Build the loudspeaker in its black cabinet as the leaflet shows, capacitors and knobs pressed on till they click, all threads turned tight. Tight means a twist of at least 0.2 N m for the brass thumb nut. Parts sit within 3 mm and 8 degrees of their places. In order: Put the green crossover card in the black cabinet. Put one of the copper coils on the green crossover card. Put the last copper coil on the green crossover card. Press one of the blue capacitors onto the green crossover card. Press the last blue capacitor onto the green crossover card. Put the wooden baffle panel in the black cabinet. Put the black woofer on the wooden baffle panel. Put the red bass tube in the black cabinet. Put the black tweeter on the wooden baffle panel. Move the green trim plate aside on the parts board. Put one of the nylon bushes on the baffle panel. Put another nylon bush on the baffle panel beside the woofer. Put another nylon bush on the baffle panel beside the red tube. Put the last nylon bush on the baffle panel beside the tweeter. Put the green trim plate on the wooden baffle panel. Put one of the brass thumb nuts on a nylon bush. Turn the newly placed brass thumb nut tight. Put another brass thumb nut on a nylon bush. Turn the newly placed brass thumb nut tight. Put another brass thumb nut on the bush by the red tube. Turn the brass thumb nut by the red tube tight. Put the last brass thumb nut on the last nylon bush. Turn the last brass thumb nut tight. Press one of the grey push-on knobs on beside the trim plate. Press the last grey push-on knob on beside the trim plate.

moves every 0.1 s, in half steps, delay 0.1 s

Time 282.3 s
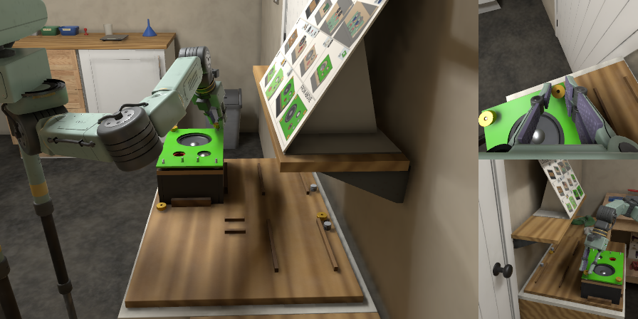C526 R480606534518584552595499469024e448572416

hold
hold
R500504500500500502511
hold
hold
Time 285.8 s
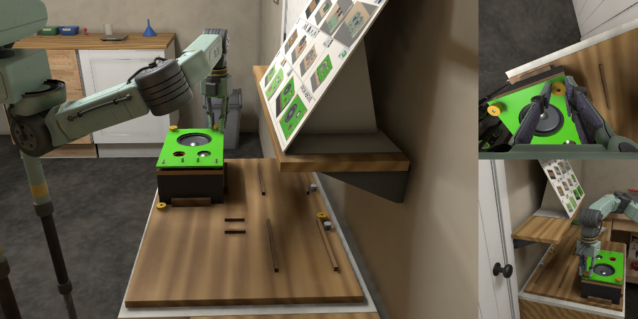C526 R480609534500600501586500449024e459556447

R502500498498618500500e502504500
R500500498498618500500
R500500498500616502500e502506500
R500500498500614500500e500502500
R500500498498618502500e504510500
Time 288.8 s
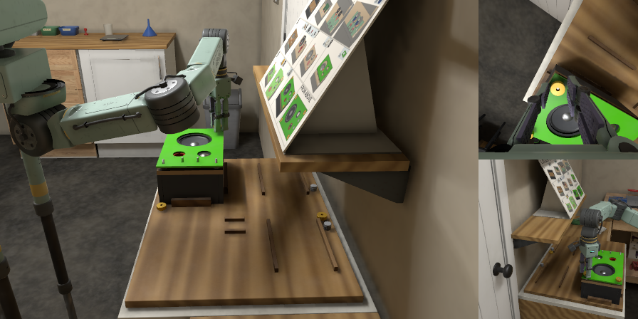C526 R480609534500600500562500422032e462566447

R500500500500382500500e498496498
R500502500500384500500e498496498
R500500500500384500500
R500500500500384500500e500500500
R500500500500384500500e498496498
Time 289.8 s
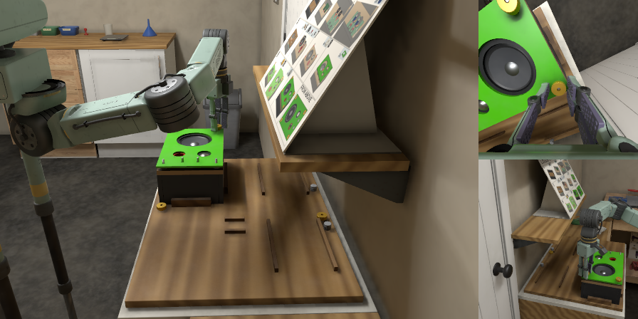C526 R480609534500600500534500594032e462565447

R502500500500434500500
R500500500500490500500
R500500500500550500500
R500500500500592500500
R500500500500610500500
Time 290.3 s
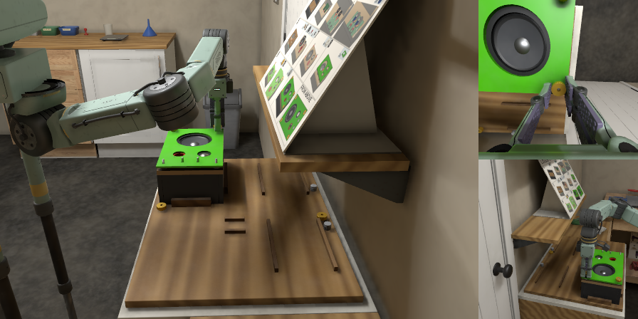C526 R480609534500600500501500600024e462564447

R500500500500616500500
R500500500500618500500
R500500500500618500500e494486498
R500500500500618500500
R500500500500618500500e502504500
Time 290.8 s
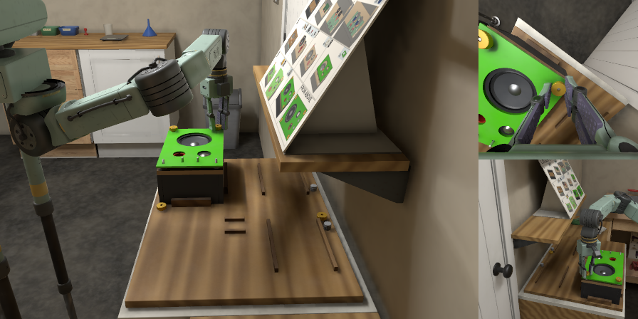C526 R480609534500600500591500541024e459556446

R500500500500616500500
R502500500500616502500e502504502
R502500500500618500500e502504502
R502500500500618500500e500502500
R502500498500614502500e500502500
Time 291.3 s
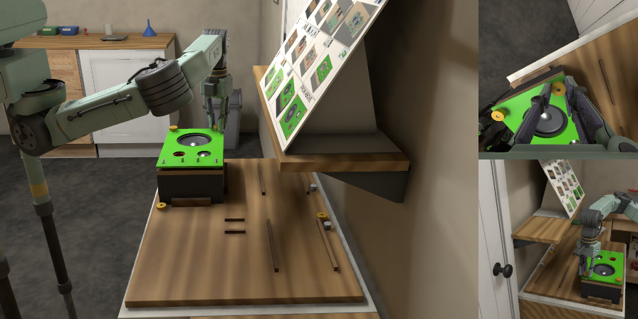C526 R480609534500600500586500449024e459557447

R502500498500616502500e498494500
R502500498500616500500e502504500
R500500498498618500500
R500500498498618500500e502504502
R500500498498618500500e500500500
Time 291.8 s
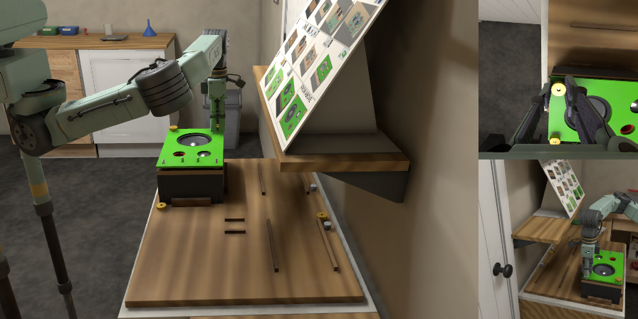C526 R480609534500600501499501400024e459556447

R500500498500614502500e500502500
R500500498500616502500e500502500
R500500498498618502500
R500500498498610500500e490474500
R500500498498568500500
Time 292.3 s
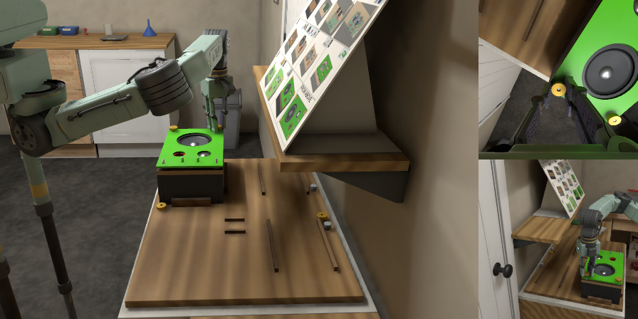C526 R480609534500600501412500453024e458555447

hold
R500500498500504500500
hold
hold
R500500498500494500510
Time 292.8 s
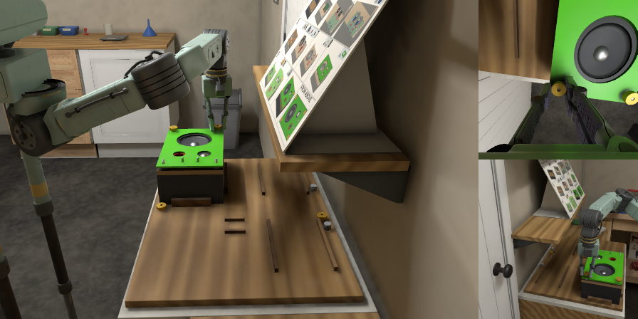C526 R481609534500600501402500482024e457553447

R500500498500484500508
R500500500500446500500
R498500502500406500500
R498500502500388500500
R500500500500386500500
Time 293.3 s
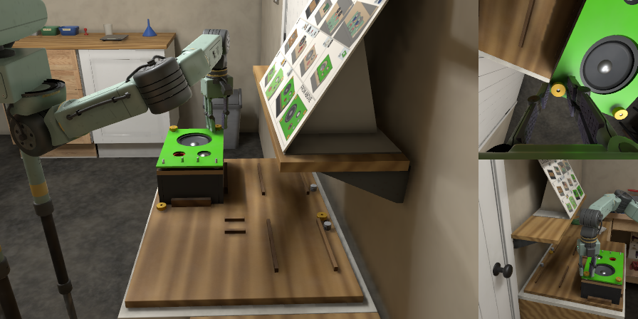C526 R480609534500600501415500447032e459556446

R500500500500384500500e514538503
R500500500500384498500
R500500500500386498500
R500500500500384500500e504512502
R500500500500384500500e502504502
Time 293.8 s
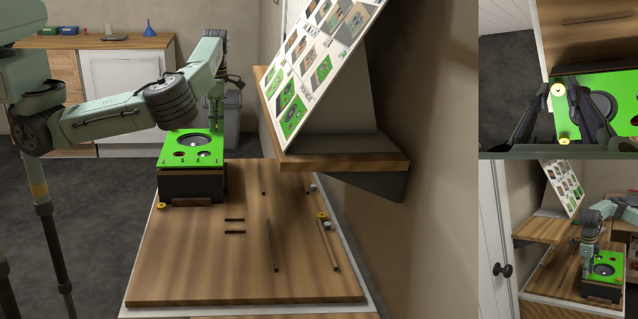C526 R480609534500600501503501400032e462565447

R500500500500382500500
R498500500500382500500e500498500
R500502500500382500500e498494498
R500500500500386498500
R500500500500382500500e498498498
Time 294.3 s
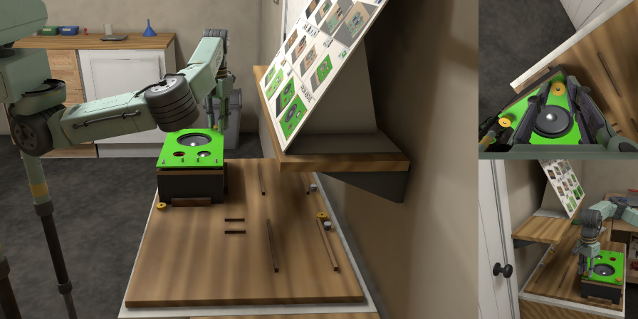C526 R480609534500600500589500454032e462565447

R500500500500382500500
R500500498500386500500e502508500
R500500500500386500500e498494498
R500500500500384500500
R500500500500386500500e500500498
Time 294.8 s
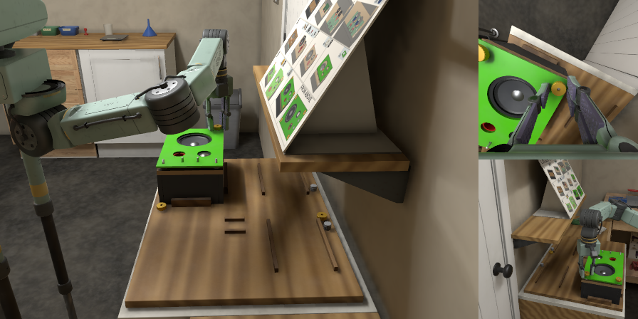C526 R480609534500600500583500556032e462566447

R500502500502382500500e498494498
R502500500500382500500
R500498500500394500468e502504502
R500500500500436500500
R500500498500490500500
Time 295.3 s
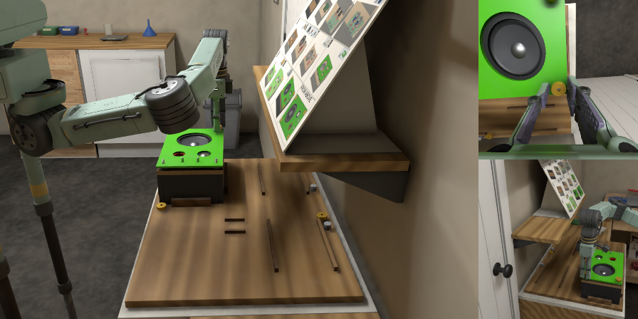C526 R480609534500600500495500600030e463566447

R500502500500548500500
R500502500500592500500
R500502500500614500500e486462497
R500502500500618500500
R500502500500618500500
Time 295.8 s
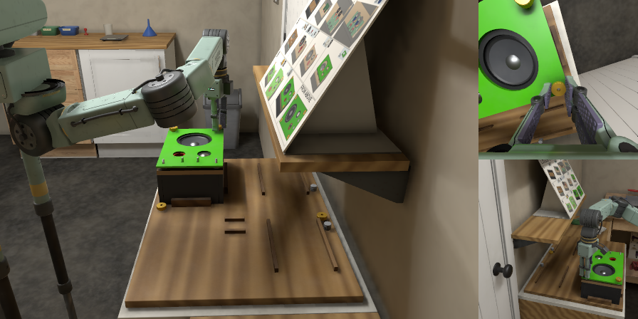C526 R480609534500600500540500592024e461561447

R500502500500616500500e494484500
R500502500500618500500e498496500
R500502500500616502500e500498502
R500502500500618502500e502502500
R502502500498618500500
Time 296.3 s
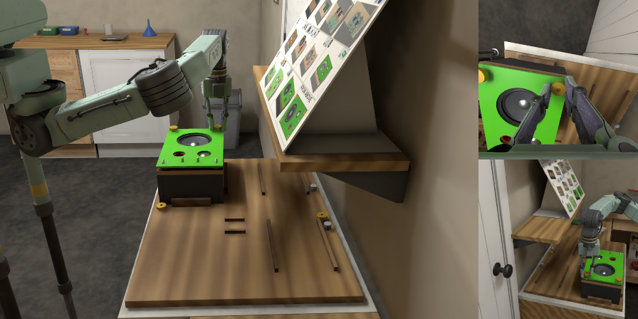C526 R480609534500600501599500510024e459557446

R502502498498616500500e502506502
R500502498500614500500
R500502498500616500500e502506500
R500502498500616502500e502504500
R500502498500616502500e502504500
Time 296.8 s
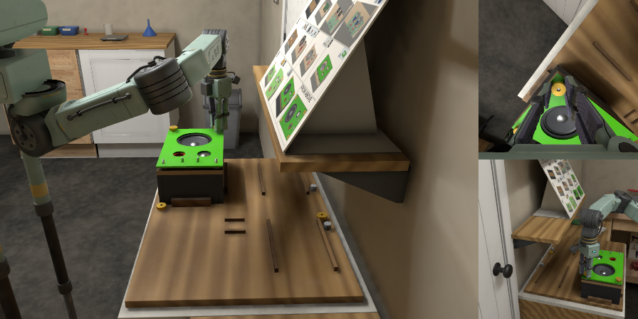C526 R480609534500600501558500418024e459556447

R500502498500616502500e502504500
R500502498500618502500e498496498
R500502498500618502500e502504500
R500502498498616500500e500500500
R500502498498616500500e502506500
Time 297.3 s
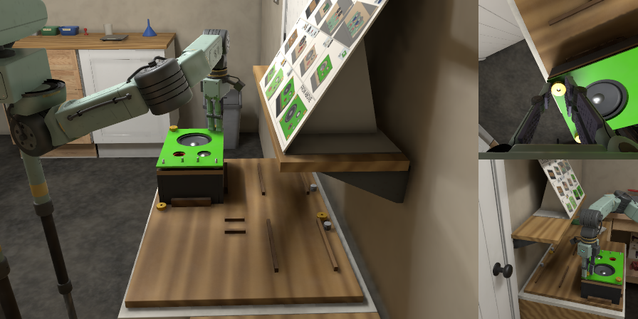C526 R480609534500600501447501415024e459556447

R500502498500616502500e500500500
R500500498500608502500
R500500498500570502500
R500500498498526500500
hold
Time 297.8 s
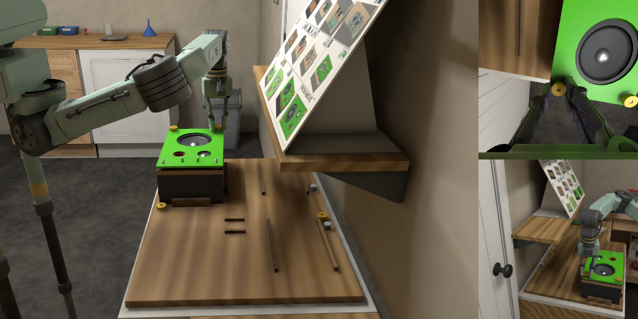C526 R480609534500600501402500481024e458554446

hold
R500500498500494500510
R500500498500482500508
R500500500500444500500
R498500502500406500500e514534503
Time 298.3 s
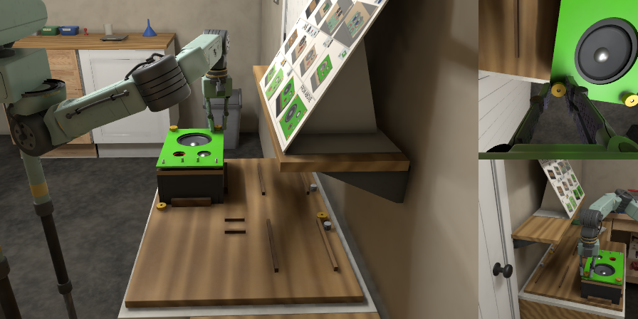C526 R481609534500600501404500473031e458555446

R500500502500388500500
R500500500500384500500
R500500500500382498500
R498500500500382498500
R500500500500384500500
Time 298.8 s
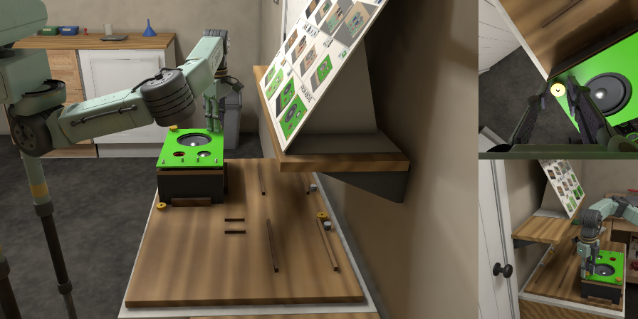C526 R480609534500600501462501407032e461563447

R500500500500384500500e502504502
R500500500500384500500
R500500500500386498500e502506502
R500502500500382500500e500500500
R500500500500382500500
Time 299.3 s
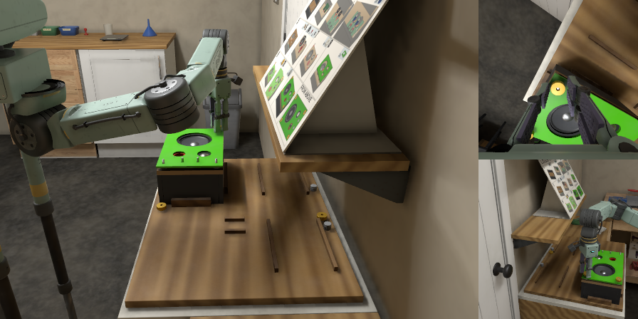C526 R480609534500600500562500421032e462566447

R500498500500384500500e500500500
R500500500500384500500e498494498
R500500500500384500500
R500500500502384500500e500500498
R500502500500384500500e498494498
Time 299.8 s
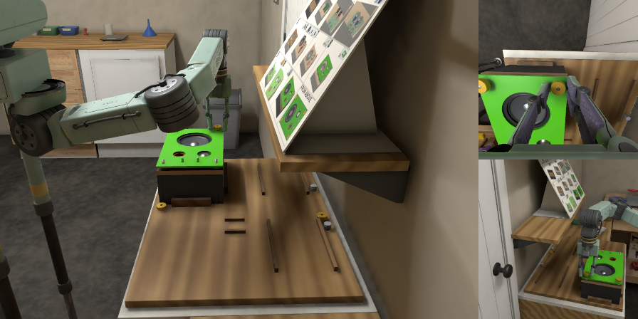C526 R480609534500600500599500516032e463566447

R500500498500384498500
R500500500500384500500e498496498
R500500500500382500500
R500500500500384500500e502506502
R500500500500392500468e498494498
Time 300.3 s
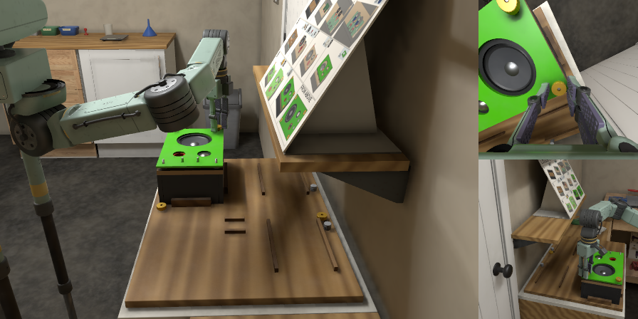C526 R480609534500600500534500594032e462566447

R500500500500436500500e494482498
R500500500500488500500
R500500500500548500500
R500500500500592500500
R500500500500614500500
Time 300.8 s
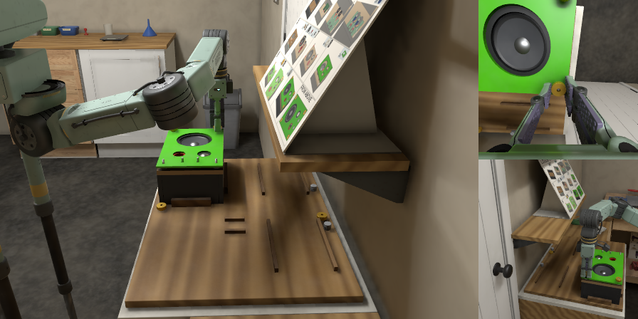C526 R480609534500600500499500600024e461563447

R500500500500616500500
R502500500500618500500
R502500498500616500500e496490500
R502500498500616500500
R500500498498616500500e502504500
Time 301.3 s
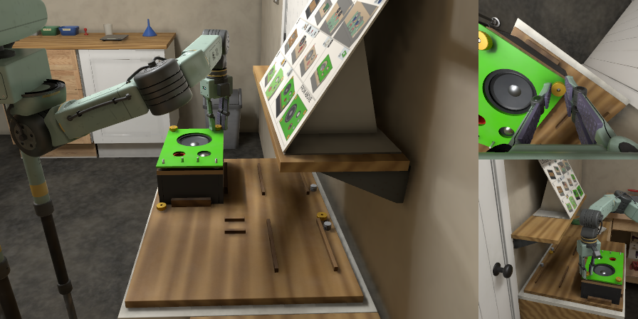C526 R480609534500600501586500550023e459557446

R500500498498616500500
R500500498498618502500e502504502
R500500498500616502500e502504500
R500500498500614500500e504510500
R500500498498618500500e502504500
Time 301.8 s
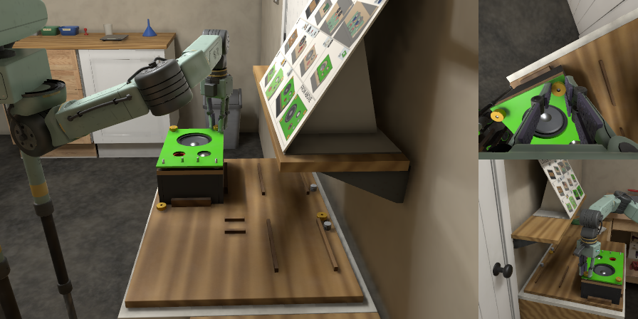C526 R480609534500600501586500450023e459556446

R500500498498614502500e500500502
R500500498500616502500e502504500
R500500498500616500500
R500500498500616502500e502504500
R500500498500614502500e502504500
